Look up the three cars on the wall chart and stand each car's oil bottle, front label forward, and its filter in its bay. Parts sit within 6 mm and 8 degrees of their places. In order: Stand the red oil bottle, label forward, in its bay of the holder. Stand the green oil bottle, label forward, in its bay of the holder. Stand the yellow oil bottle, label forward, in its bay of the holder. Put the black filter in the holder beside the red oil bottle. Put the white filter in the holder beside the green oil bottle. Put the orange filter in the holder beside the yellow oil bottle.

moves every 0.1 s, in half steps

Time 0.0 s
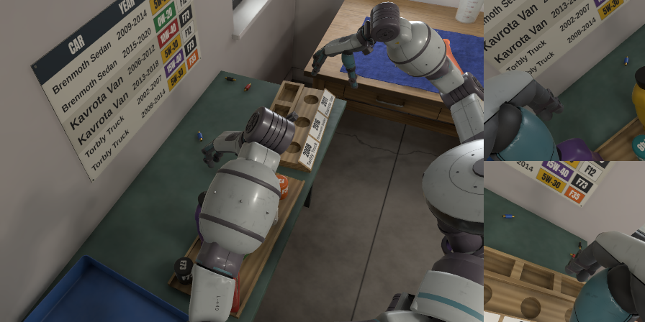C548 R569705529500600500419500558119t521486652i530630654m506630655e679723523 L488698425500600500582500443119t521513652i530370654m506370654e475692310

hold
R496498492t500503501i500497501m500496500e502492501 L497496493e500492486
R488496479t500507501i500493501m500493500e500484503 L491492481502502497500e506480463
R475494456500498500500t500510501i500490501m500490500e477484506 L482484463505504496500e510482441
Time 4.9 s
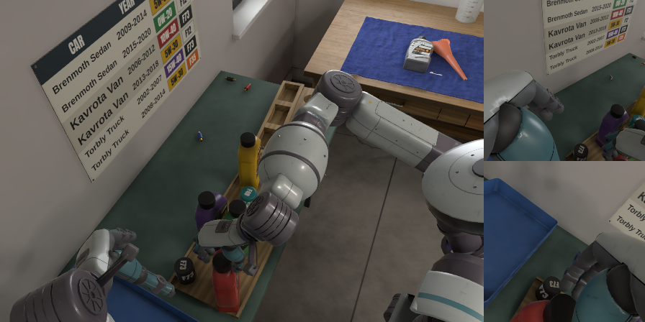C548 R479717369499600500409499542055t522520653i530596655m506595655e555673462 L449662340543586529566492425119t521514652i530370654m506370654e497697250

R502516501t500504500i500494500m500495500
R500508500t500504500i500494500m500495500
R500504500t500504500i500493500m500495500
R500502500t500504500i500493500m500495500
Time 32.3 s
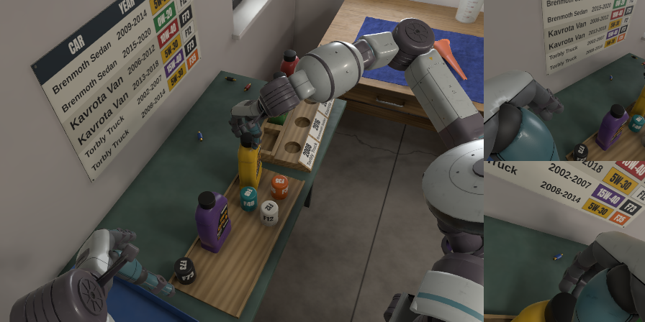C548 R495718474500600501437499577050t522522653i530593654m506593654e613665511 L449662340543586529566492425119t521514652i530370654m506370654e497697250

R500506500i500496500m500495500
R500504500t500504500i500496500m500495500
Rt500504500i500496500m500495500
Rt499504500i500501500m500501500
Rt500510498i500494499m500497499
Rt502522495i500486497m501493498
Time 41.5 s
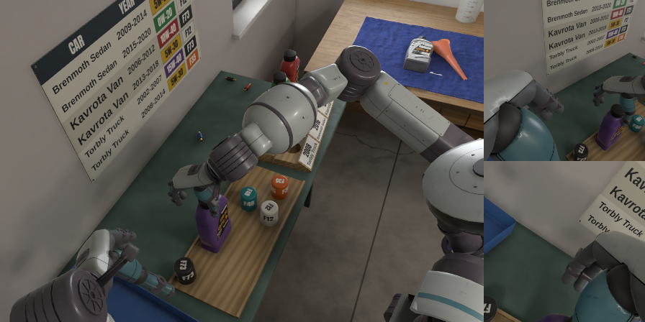C548 R460715406500600502410499543083t521506653i530609655m506609654e568664477 L449662340543586528566492425119t521514652i530370654m506370654e497697250

R458570431497490500500e453536460
R461580441499490502500
R465586446499490502500
R466588454499490502500
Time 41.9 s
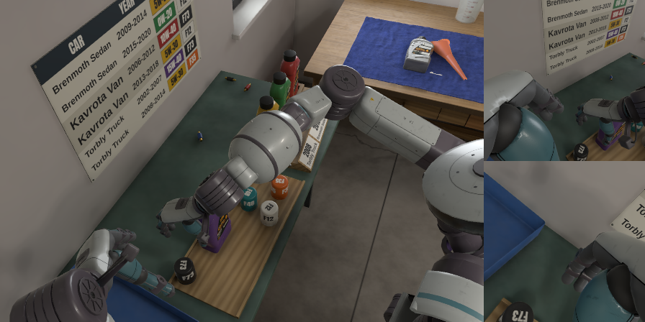C548 R451732393501600502407500536083t521506653i530609655m506609654e558673468 L449662340543586528566492425119t521514652i530370654m506370654e497697250

R470588459499492502500
R476578471499494502500
R484564481499496502500
R493546493499498502500
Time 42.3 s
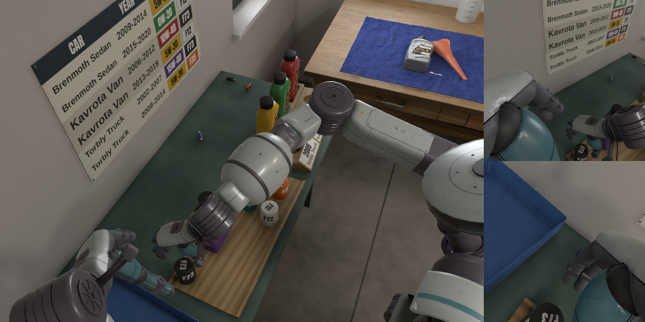C548 R447748387500600501405500532083t521506653i530609655m506609654e552682463 L449662340543586529566492425119t521514652i530370654m506370654e497697250

R498528496
hold
R500504500
R500500500
hold
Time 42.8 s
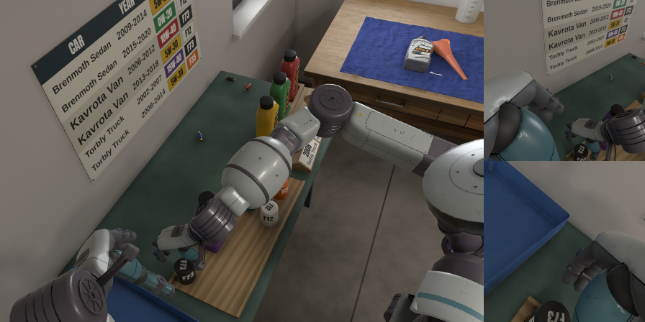C548 R447750387500600501405499532083t521506653i530609655m506609654e552684463 L449662340543586529566492425119t521514652i530370654m506370654e497697250

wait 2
R499500502
hold
R499502502
hold
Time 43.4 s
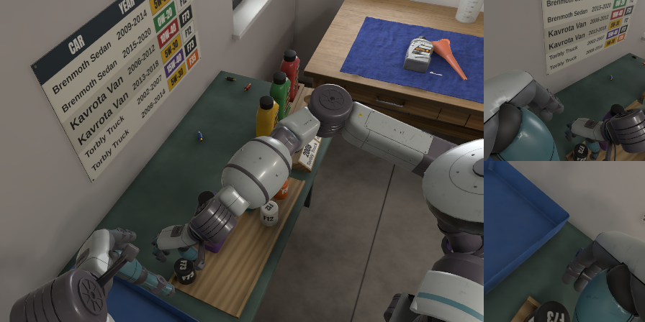C548 R446750387500600501405499532083t521506653i530609655m506609654e552684463 L449662340543586529566492425119t521514652i530370654m506370654e497697250

hold
hold
R502510501t500504500i500497500m500497500
R502522501500498500500t500506500i500495500m500495500
R500534500i500495500m500495500
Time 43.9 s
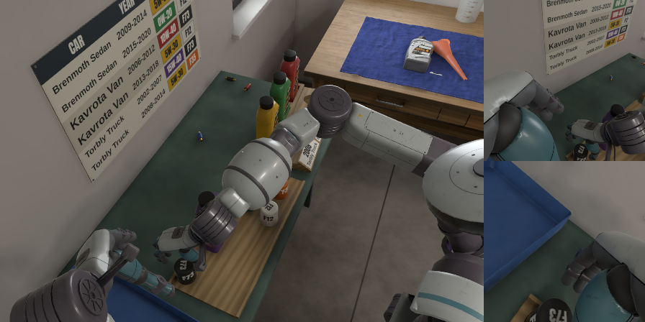C548 R447753388500600501405499531075t521510653i530606655m506606654e552686464 L449662340543586529566492425119t521514652i530370654m506370654e497697250

R501542498t500505500i500495500m500495500
R501542498t500504500i500495500m500495500
R500534500t500504500i500495500m500495500
R500522500t500504500i500495500m500495500
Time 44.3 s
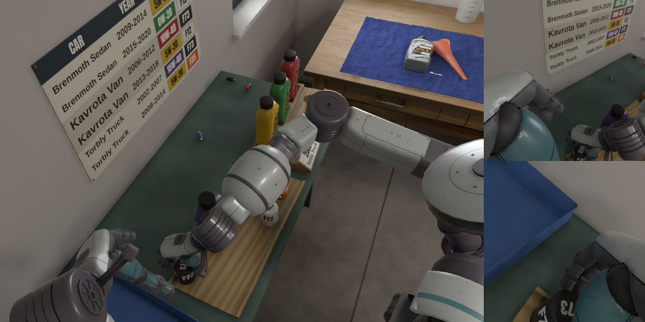C548 R447761388500600501405499531064t521515653i530600655m506600654e551690464 L449662340543586529566492425119t521514652i530370654m506370654e497697250

R503514500t500504500i500495500m500495500
R501508498t500504500i500495500m500495500
R500504500t500504500i500495500m500495500
Rt500504500i500495500m500495500
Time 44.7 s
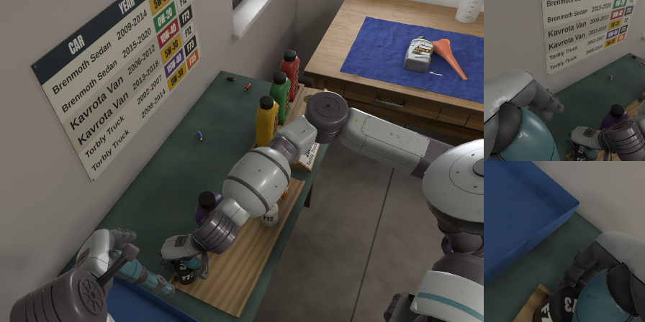C548 R447763387500600501405499531054t522520653i530594655m506594654e551691464 L449662340543586529566492425119t521514652i530370654m506370654e497697250

Rt500504500i500495500m500495500
R500500500t500501500i500499500m499500500
Rt501512499i500493499m500497499
Rt502525495i500486497m500494498
Rt502533492i500479495m500490497
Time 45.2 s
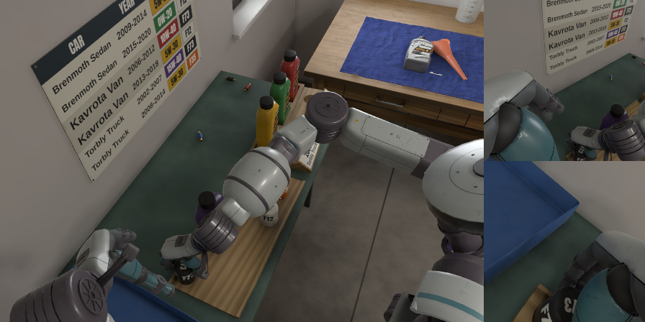C548 R447763387500600501405499531050t522522653i530592655m506592654e551691464 L449662340543586529566492425119t521514652i530370654m506370654e497697250

hold
Rt502532492i499477495m501487497
R500498500
R504484498
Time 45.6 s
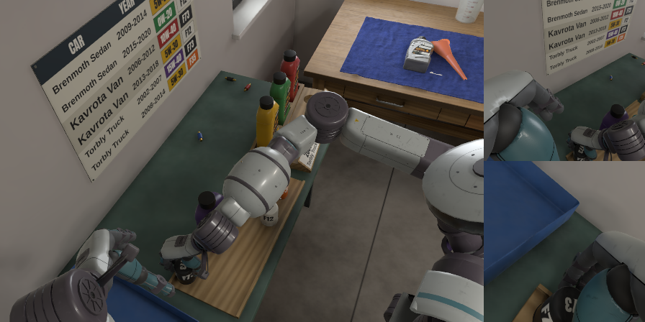C548 R447763387500600501405499531048t521523653i530591655m506591654e551691464 L449662340543586529566492425119t521514652i530370654m506370654e497697250

R512466496
R531444490
R551432487
R569424485500502500500
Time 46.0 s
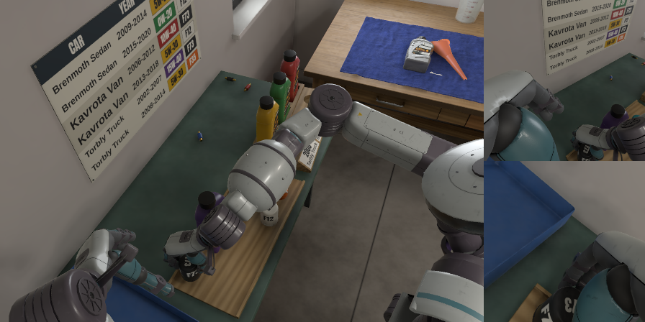C548 R453753385499600501405499531048t521523653i530591655m506591654e553685466 L449662340543585529566492425119t521514652i530370654m506370654e497697250

R584428488500504500500
R594436495500508500500
R596442506501512498500e538444529
R597450522500514497500
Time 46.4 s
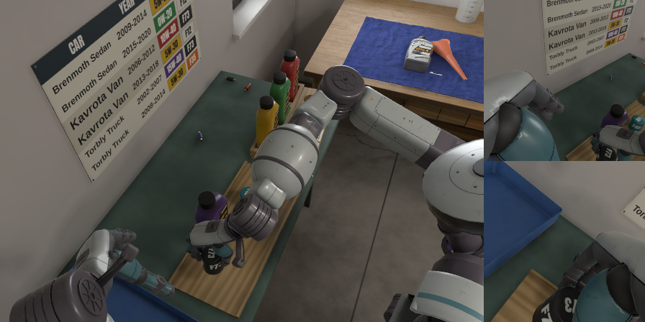C548 R472739385498600501407498536048t521523653i530591655m506591654e560674473 L449662340543585529566492425119t521514652i530370654m506370654e497697250

R595456535500516497500
R589468557500518497500
R580476573500518497500
R572486585501518496500
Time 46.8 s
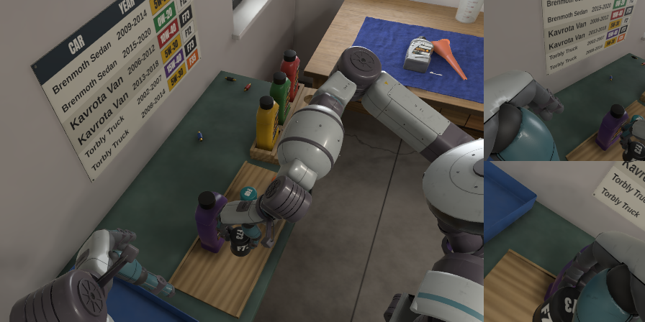C548 R490732395498600500412498547048t521523653i530591655m506591654e572668484 L449662340543585529566492425119t521514652i530370654m506370654e497697250

R567494593501518496500
R558498599501518498500e577494564
R551500602501518498500e578500562
R547502604501518498500e579504558
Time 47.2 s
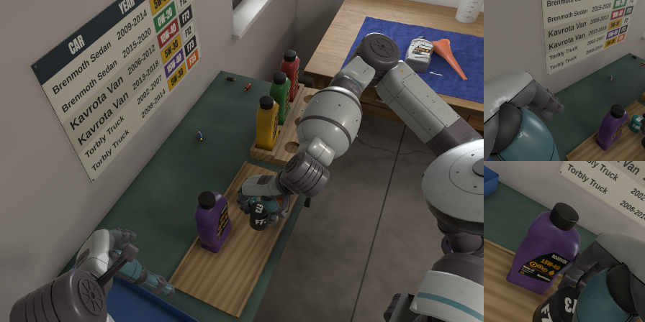C548 R502731413498600501418498557048t521523653i530591655m506591654e588667498 L449662340543586529566492425119t521514652i530370654m506370654e497697250

R546506605501518498500e580508553
R543506606501518498500e581514552
R541506605501518498500t504533491i499478494e582514547
R540506604501518498500e582514543
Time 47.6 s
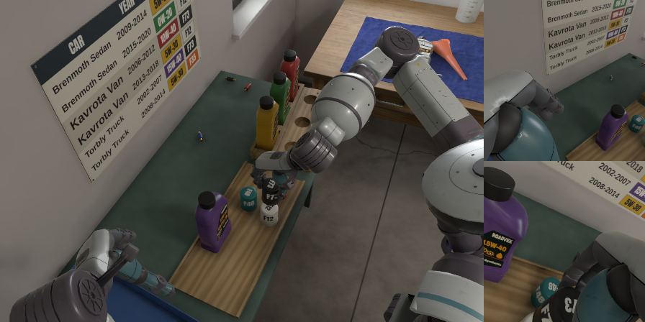C548 R512732438499600501427499568048t521523653i530591655m506591654e606670509 L449662340543586529566492425119t521514652i530370654m506370654e497697250

R539504605501518498500e585514540
R540504606501518498500e584516534
R541504605500518500500e586518531
R543504603500518500500e585520528
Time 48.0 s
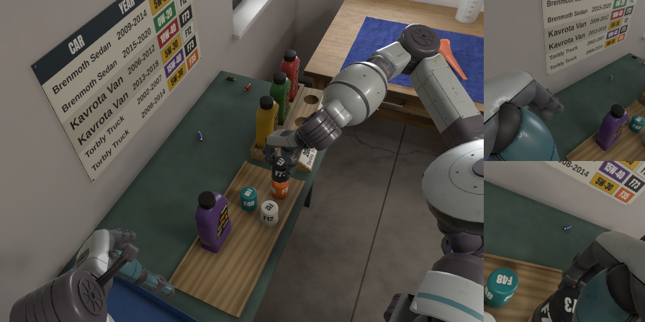C548 R521734461499600501437499577048t522523653i530591655m506591654e625674517 L449662340543586529566492425119t521514652i530370654m506370654e497697250

R543502603501518498500e582518523
R543500603501518498500e583522521
R543500603500518500500e580520515
R543500603502518501500e580518512
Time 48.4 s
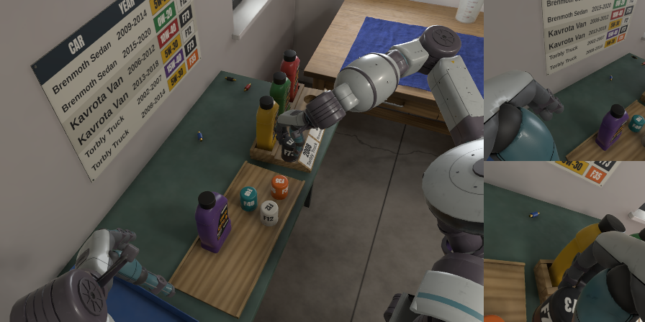C548 R530734483500600500448500585048t522523653i530591655m506591654e643679522 L449662340543586529566492425119t521514652i530370654m506370654e497697250

R544498601503518500500e576516509
R544496601501518498500t502533492
R544496601500518500500
R544498601502518501500
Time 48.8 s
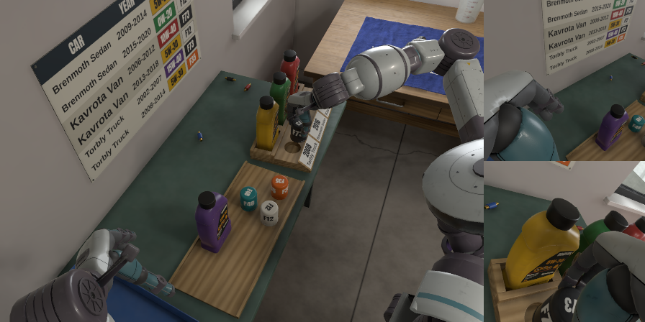C548 R539734505500600500459500591048t522523653i530591655m506591654e658683524 L449662340543586529566492425119t521514652i530370654m506370654e497697250

R545500603503518500500e563518500
R544500604501518498500e556512497
R543500603500518500500e551514497
R540502604502516501500e544518497
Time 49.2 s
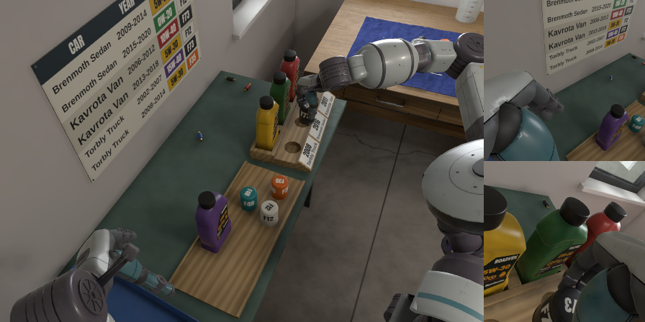C548 R549734527500600500472500596048t522523653i530591655m506591654e671687523 L449662340543586529566492425119t521514652i530370654m506370654e497697250

R538504602503516500500e538518498
R537510604501518498500e528516498
R531512605502518501500e518512498
R526520606503518500500e510510500
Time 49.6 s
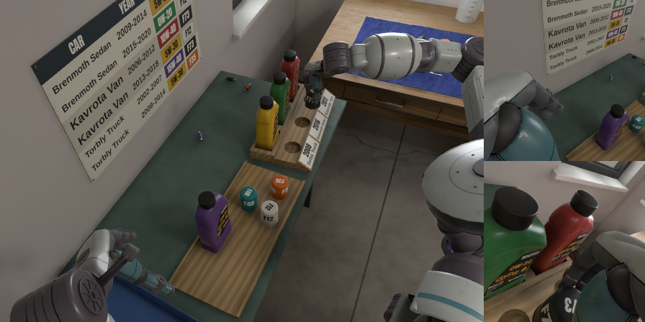C548 R556736550500600500484500599048t522523653i530591655m506591654e677690523 L449662340543586529566492425119t521514652i530370654m506370654e497697250

R521526605503518500500e502510501
R515536601502516501500e493510503
R508542593502514501500
R503546573503512500500
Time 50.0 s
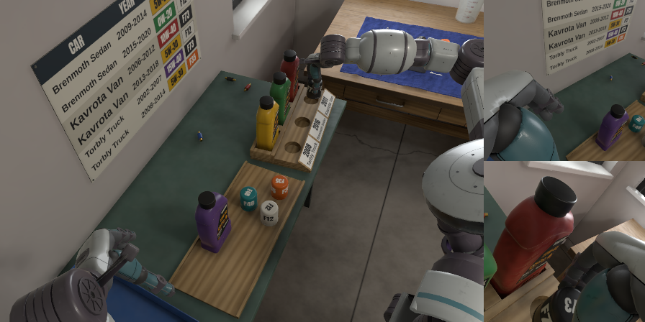C548 R560742569500600500495500600048t522523653i530591655m506591654e676692523 L449662340543586529566492425119t521514652i530370654m506370654e497697250

R499548550503510500500
R496536527
R498524510502502501500
R499510502
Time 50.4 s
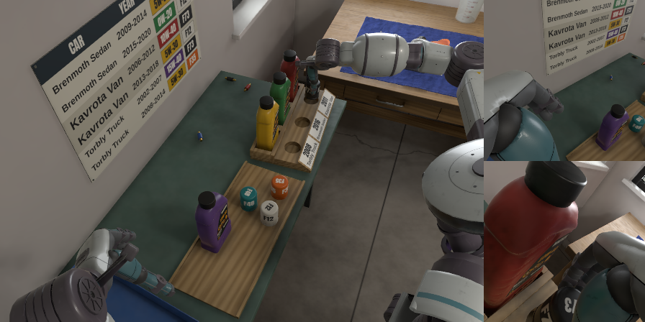C548 R560751579500600501500499600048t522523653i530591655m506591654e673695524 L449662340543586529566492425119t521514652i530370654m506370654e497697250

hold
hold
hold
R498506499
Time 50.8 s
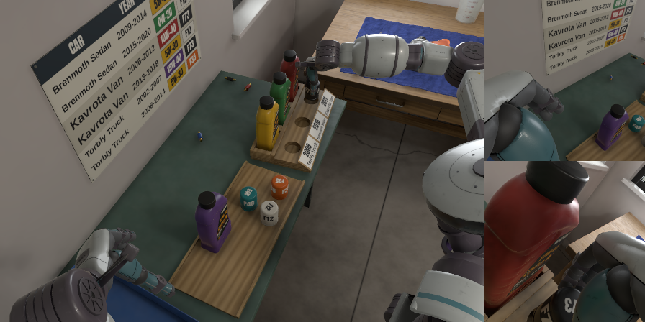C548 R560752579500600501501499600048t522523653i530591655m506591654e673695524 L449662340543586529566492425119t521514652i530370654m506370654e497697250

R498512499
R498516499498500499500
R500514500
R500516500
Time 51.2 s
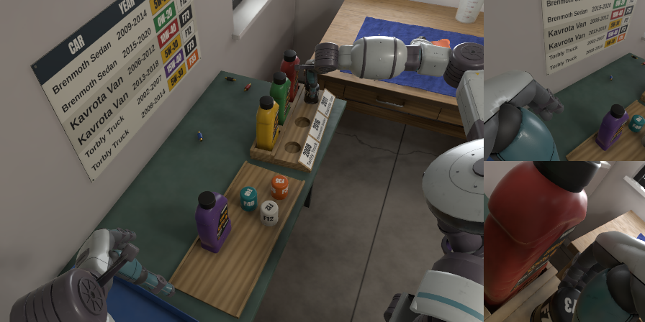C548 R559755579501600500501500600048t522523653i530591655m506591654e672696524 L449662340543586529566492425119t521514652i530370654m506370654e497697250

R501518498
R501520498
R500522500
R500520500
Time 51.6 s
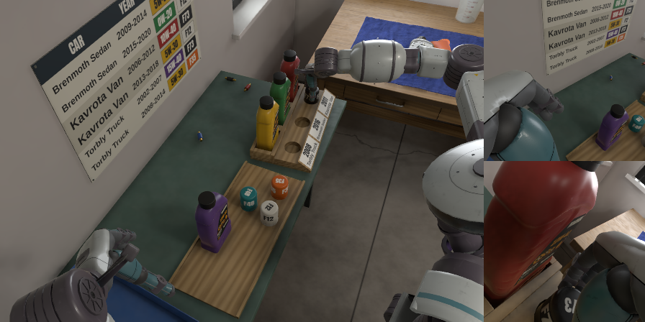C548 R559760579501600500501500600048t522523653i530591655m506591654e672697524 L449662340543586529566492425119t521514652i530370654m506370654e497697250

R500516500t501533492
hold
hold
hold
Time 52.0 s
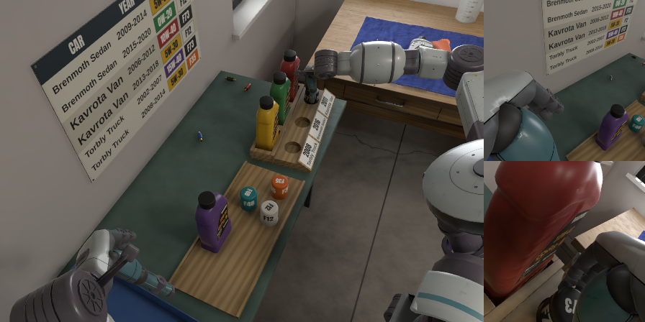C548 R559761579501600501501499600048t521522653i530590655m506591654e672698524 L449662340543586529566492425119t521514652i530370654m506370654e497697250

hold
Rt501517497i500489498m500494498
Rt501500500i500500501m500499500
Rt500499500i500501500m500501500
R500500500
R500498500t500501500i500501500m500501500
R500492500t500500499i500501500m500501500
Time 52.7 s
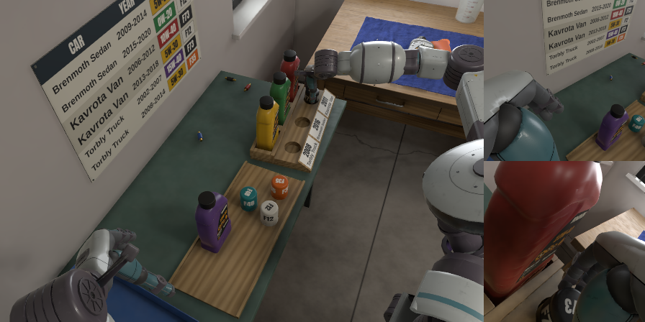C548 R560761579501600500501500600052t521520653i530592655m506593655e672698524 L449662340543586529566492425119t521514652i530370654m506370654e497697250

R500478500500498500500t500496500i500505500m500505500
R502462494500494500500t500493500i500509500m500509500e510484497 Le499500502
R509444480500488500500t501491500i500510500m500510500
R515430461500482500500t501492500i500510500m500510500
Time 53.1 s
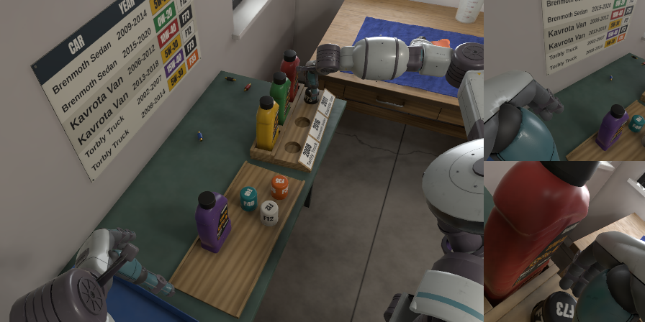C548 R560754577501600501496500600067t521514653i530601655m505601655e675695524 L449662340543586529566492425119t521514652i530370654m506370654e497697250

R518432437499474502500t500492500i500509500m500509500
R515444415499466502500t500495500
R506458401500462500500
R495472396498462499500
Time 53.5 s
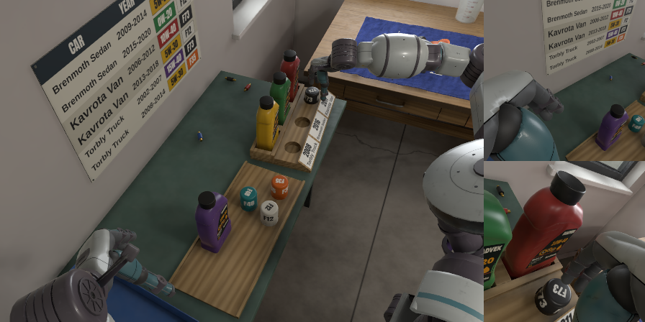C548 R563742560500600501474499596083t521506653i530609655m505610655e686695521 L449662340543586529566492425119t521514652i530370654m506370654e497697250

R481482394498462499500e519496494
R473488396498460499500e508488496
R466490398497460500500
R464492402497460500500
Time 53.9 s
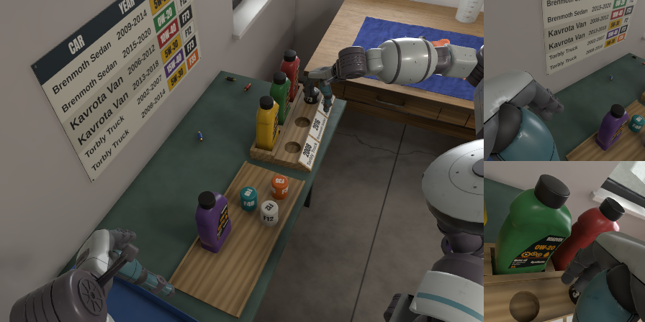C548 R558738539500600502447499585083t521506653i530610655m505610655e689694520 L449662340543586529566492425119t521514652i530370654m506370654e496697250

R461496402497460500500
R457496401498460499500
R455496400498460499500e468486507
R454494402497460500500e464484506
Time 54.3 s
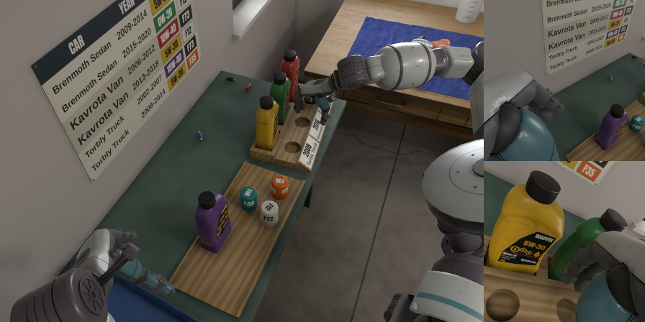C548 R550737518500600502425499566083t521506653i530610655m505610655e684692522 L449662340543586529566492425119t521514652i530370654m506370654e496697250

R456494403497460500500e464482506
R454492405497460500500e457480506
R453492404497462500500
R453490404497462500500
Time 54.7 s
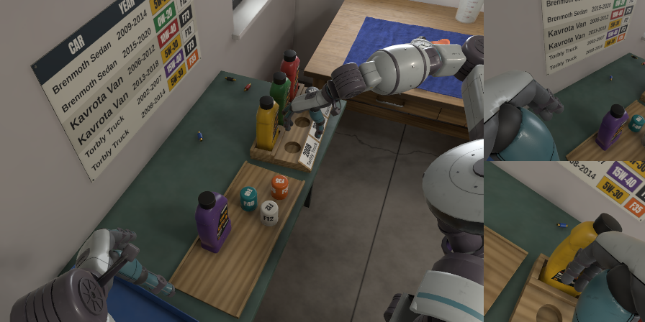C548 R541735497500600501409500542083t521506653i530610655m505610655e674688523 L449662340543586528566492425119t521514652i530370654m506370654e497697250

R453492404497460500500
R453492404499460502500e439480504
R453494404499460502500e431478501
R453496404497460500500e427484500
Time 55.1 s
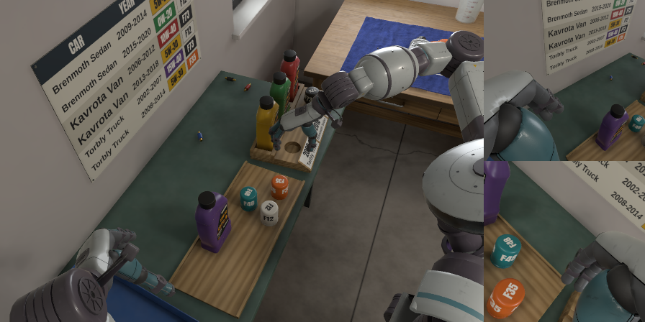C548 R531733477500600502401500514083t521506653i530610655m505610655e661684524 L449662340543586528566492425119t521514652i530370654m506370654e497697250

R453506404497460500500e425490499
R453512406497462500500e422492497
R453520406500462500500e416496495
R452528408499462502500e413506492
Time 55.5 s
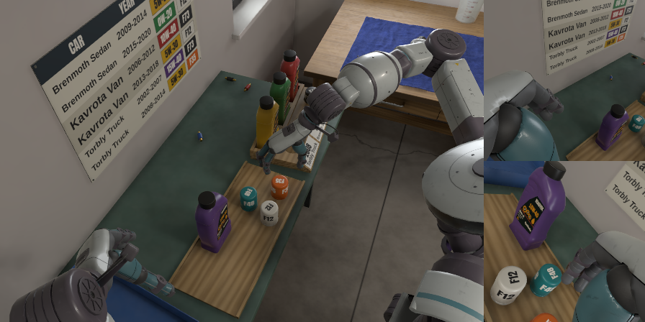C548 R521736456500600502401501485083t521506653i530610655m505610655e644682523 L449662340543586528566492425119t521514652i530370654m506370654e497697250

R456540413497464500500e414516491
R460544425497468500500e422518489
R468546441499474502500e436518490
R479546456499480502500
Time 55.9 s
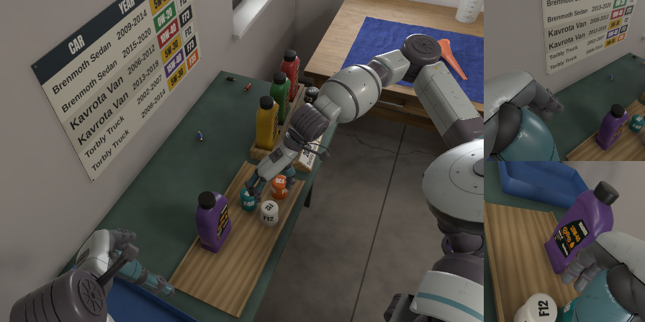C548 R513745440500600501407501462083t521506653i530610655m505610655e627685521 L449662340543586528566492425119t521514652i530370654m506370654e497697250

R486534475499488502500
R495524489
R500512497
hold
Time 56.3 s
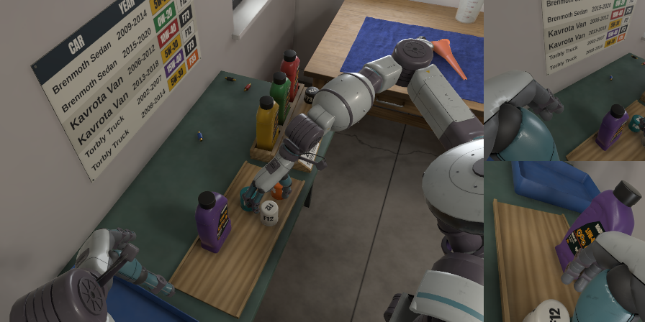C548 R511750436500600501410500457083t521506653i530610655m505610655e623688520 L449662340543586529566492425119t521514652i530370654m506370654e497697250

R500500500500498500500
hold
hold
R498512499t500504500m500498500
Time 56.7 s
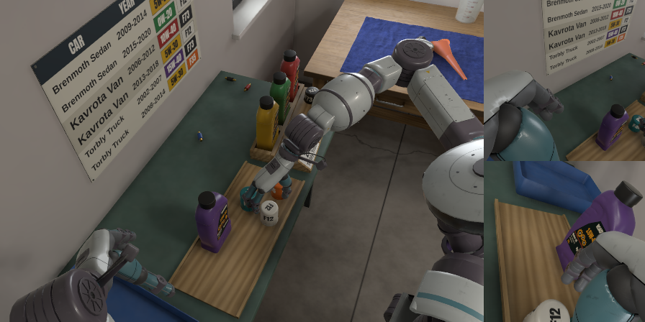C548 R511750436500600501410500457083t521506653i530610655m505610655e623688520 L449662340543586529566492425119t521514652i530370654m506370654e497697250

R498524499t500507500i500497500m500495500
R498536499498502499500
R498540499t500505500m500495500
R500540500t500505500i500497500m500495500e497512500
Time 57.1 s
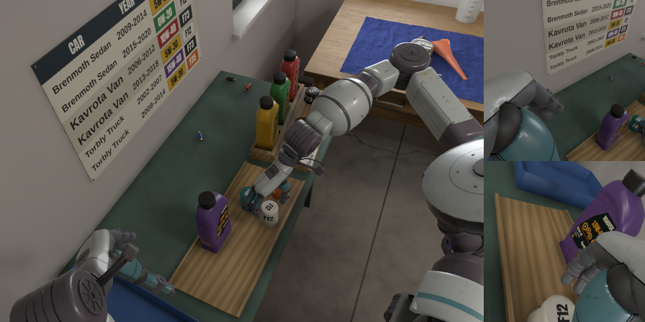C548 R511757436500600500410500457073t522513653i530607655m506605655e622692521 L449662340543586529566492425119t521514652i530370654m506370654e497697250

R501534498i500497500m500495500e496512499 Le505498496
R501522498t500504500i500496500m500495500e497510500
R503520500t500503500i500496500m500495500e497514500
R496504502t500503500i500496500m500495500
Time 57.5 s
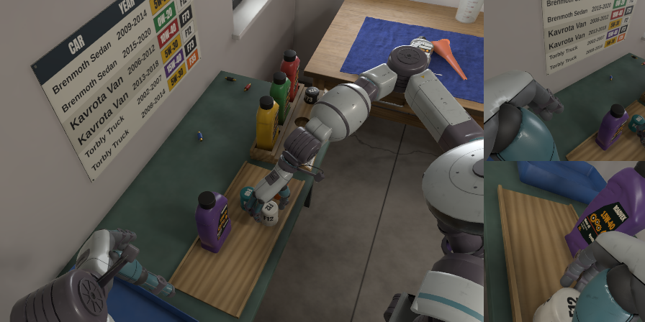C548 R511762436500600500410500457063t522517653i530603655m506598655e622694521 L449662340543586529566492425119t521514652i530370654m506370654e497697250

Rt500503500i500496500m500495500
Rt500503500i500495500m500495500
Rt500504500i500495500m500495500
R500502500i500495500m500495500
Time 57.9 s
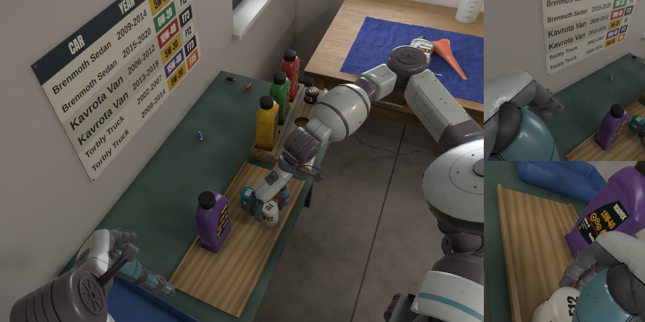C548 R511763436500600500410500457054t522520653i530597655m506593655e622695521 L449662340543586529566492425119t521514652i530370654m506370654e497697249

Rt500499500i500494500m500499500
Ri500494500
Ri500493500
Rt500502500i500498499m500499499
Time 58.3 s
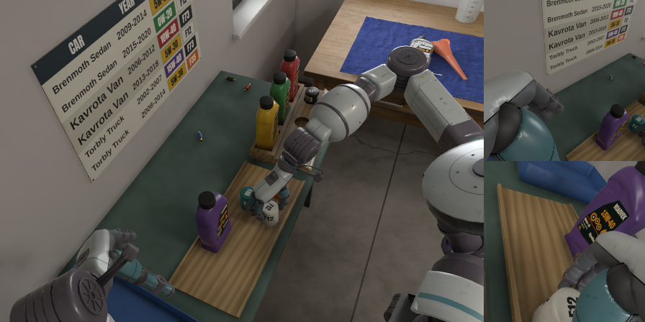C548 R511763436500600500410500457052t522519653i530591655m506592655e622695521 L449662340543586529566492425119t521514652i530370654m506370654e497697249

Rt501515498i500492498m500495498
Rt502527495i500485496m500491497
R500498500t503534492i499479495m501489497
R500494500
R502482501500502500500t502533492i499478494m501488497
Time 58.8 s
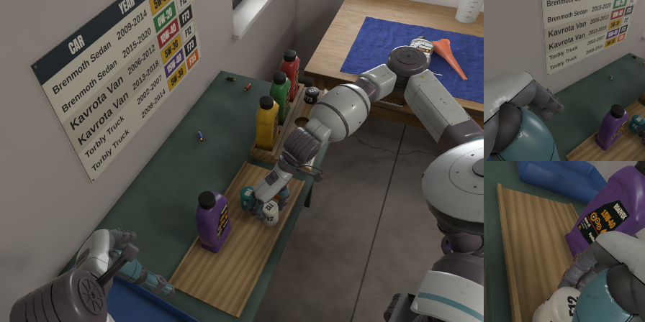C548 R511763436500600500410500457048t522522653i530590654m506590654e622695521 L449662340543586529566492425119t521514652i530370654m506370654e497697249

R503468502500506500500
R508444510500512500500e517466500
R515424520500518500500e530456502 Le499502502
R525414537502524501500e548458504
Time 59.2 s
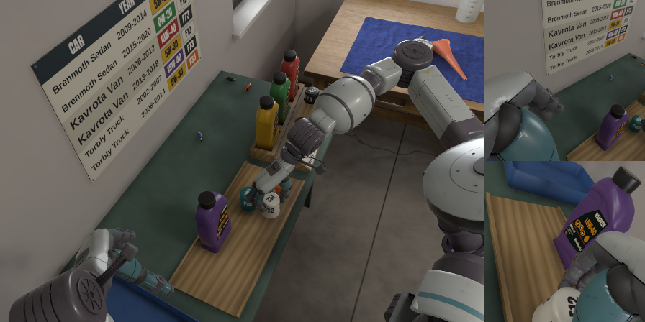C548 R512752438500600500406500465048t522522653i530590654m506590654e626688521 L449662340543586529566492425119t521514652i530370654m506370654e497696249

R536422550500532500500e561466506
R537428562500536500500e569468507
R540444569500538500500e568474504
R537460572500538500500e567482503
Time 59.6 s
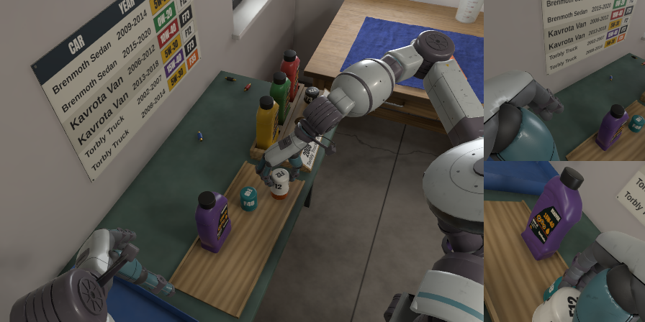C548 R520737451500600500401500490048t522522653i530590654m506590654e640682523 L449662340543586529566492425119t521514652i530370654m506370654e497697250

R532470573501538498500e561488504
R530480575501538498500e550496501
R529484577501538498500e550496501
R529490577501538498500
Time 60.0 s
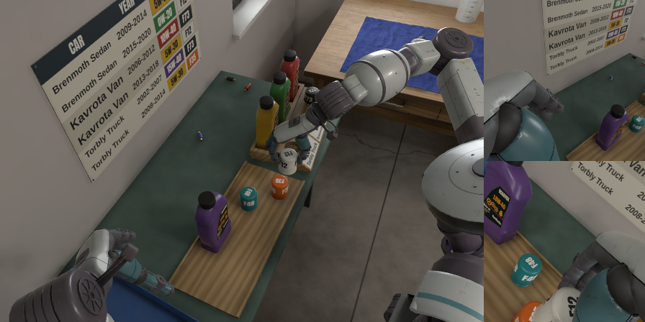C548 R527732467500600500402500518048t522522653i530590654m506590654e653681523 L449662340543586529566492425119t521514652i530370654m506370654e497697250

R528494576501538498500
R528498576500538500500
R527500577503538500500
R529500577503538500500e531502497
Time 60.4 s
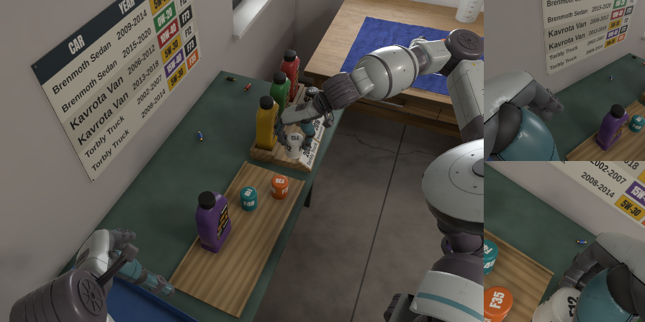C548 R533732483500600499411500545048t522522653i530590654m506590654e662683523 L449662340543586529566492425119t521514652i530370654m506370654e497697250

R529500577501538498500e533502499
R530502575501538498500e530506499
R530504575501538498500e526506498
R530506575503538500500e526504498
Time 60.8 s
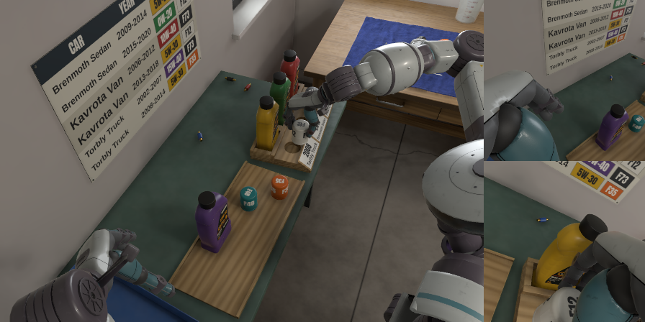C548 R539732497499600499424500565048t522522653i530590654m506590654e668685523 L449662340543586529566492425119t521514652i530370654m506370654e497697250

R529506577503538500500
R528508576501538498500
R528510576501538498500
R524514578501538498500
